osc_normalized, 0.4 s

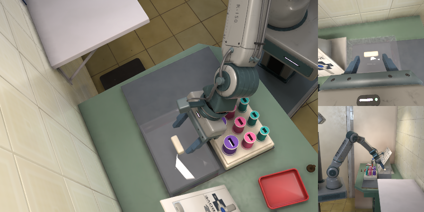R 633 91 139, 53 -20 -82, -36 -93 0, 66. Camera 781 285 874, -20 -37 -91, -70 70 -13

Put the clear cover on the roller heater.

[0.102, -0.042, -0.160, -0.003, -0.013, -0.001, -0.20]
